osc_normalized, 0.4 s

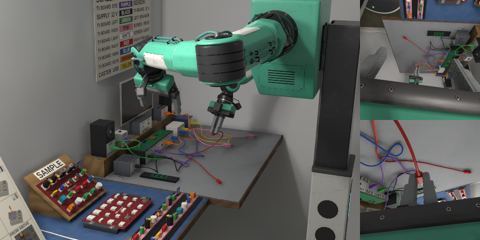R 392 -311 125, 15 48 -87, -95 31 1, 11. L 376 305 389, 3 -51 -86, 99 -10 10, 110. Base. Camera -227 1705 803, 34 -89 -29, -93 -36 1

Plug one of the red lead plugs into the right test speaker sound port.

[0.297, -0.501, 0.059, -0.007, 0.006, -0.550, 1.00, 0.001, -0.002, 0.000, 0.000, 0.000, 0.000, -1.00, 0.000, 0.000, 0.000]
